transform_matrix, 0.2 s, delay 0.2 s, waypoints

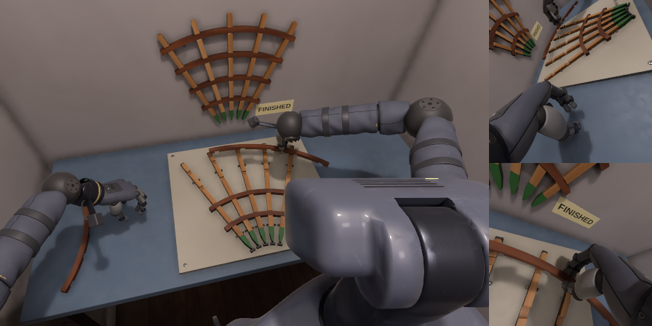R 609 -243 55, 0 0 -100, 82 -58 0, 10, tips 15 34 124, 24 59 125, 6 58 125, -10 43 56, -22 41 51. L 541 256 56, -1 1 -100, -34 94 1, 25, tips 15 -27 125, 24 -67 125, 7 -67 126, -10 -41 66, -21 -40 59. Base. Camera 15 158 796, 59 -27 -76, -39 -92 2
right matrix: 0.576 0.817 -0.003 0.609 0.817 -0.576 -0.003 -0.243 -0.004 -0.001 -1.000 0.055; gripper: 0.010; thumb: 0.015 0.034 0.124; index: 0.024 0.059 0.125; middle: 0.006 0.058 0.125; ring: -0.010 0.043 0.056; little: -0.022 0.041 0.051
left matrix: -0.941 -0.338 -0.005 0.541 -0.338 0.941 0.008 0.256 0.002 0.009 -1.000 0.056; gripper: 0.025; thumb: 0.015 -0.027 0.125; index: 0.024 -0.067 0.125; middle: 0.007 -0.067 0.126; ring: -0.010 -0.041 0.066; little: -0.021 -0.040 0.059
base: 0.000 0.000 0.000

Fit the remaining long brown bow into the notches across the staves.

right matrix: 0.294 0.956 -0.003 0.652 0.956 -0.294 0.000 -0.163 -0.001 -0.003 -1.000 0.043; gripper: 0.000; thumb: 0.015 0.045 0.121; index: 0.023 0.055 0.124; middle: 0.006 0.053 0.123; little: -0.021 0.041 0.052
left matrix: -0.993 0.120 -0.005 0.543 0.120 0.993 -0.001 0.364 0.005 -0.001 -1.000 0.046; thumb: 0.015 -0.028 0.125; index: 0.024 -0.066 0.126; middle: 0.007 -0.066 0.126; ring: -0.010 -0.041 0.065; little: -0.022 -0.040 0.059
base: 0.000 0.000 -0.001
